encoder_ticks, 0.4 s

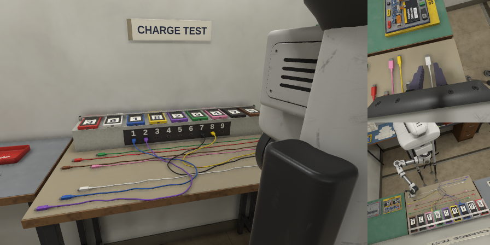R joints 99 102 -101 120 -116 92 121, 541 -403 49, -8 -57 -82, -99 14 0, 25. Torso joints 594. Base. Camera 54 271 410, 87 -36 -33, -38 -92 0
3175,3207,902,3410,731,3099,3421,25,594,0,0,2048

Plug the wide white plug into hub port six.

3174,3192,879,3388,707,3079,3410,25,594,0,0,2048
